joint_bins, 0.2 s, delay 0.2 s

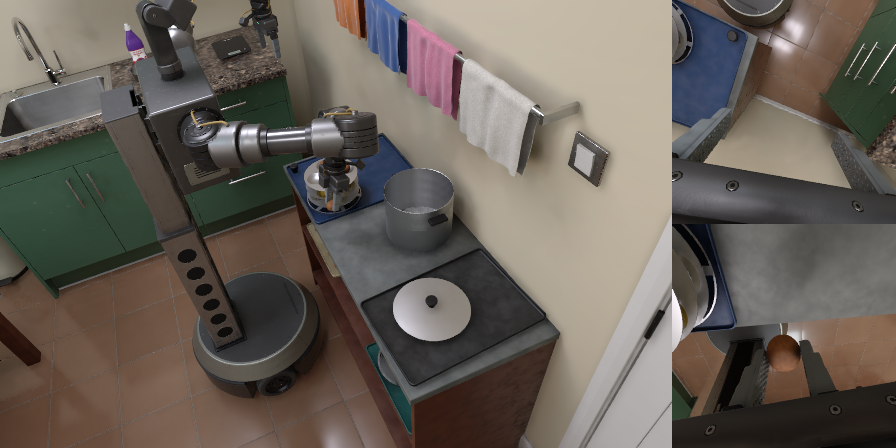R joints 96 35 -115 125 -72 3 -9, 368 -245 158, -20 -4 -98, 14 -99 1, 35. L joints 146 50 -128 122 -80 33 163, 413 372 420, 0 0 -100, -16 99 0, 110. Torso joints 779. Base. Camera 46 -1363 1184, 20 69 -69, 91 -39 -12

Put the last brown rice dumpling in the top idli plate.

136 96 125 114 139 140 141 77 128 128 128 127 128 128 128 255 127 128 128 128
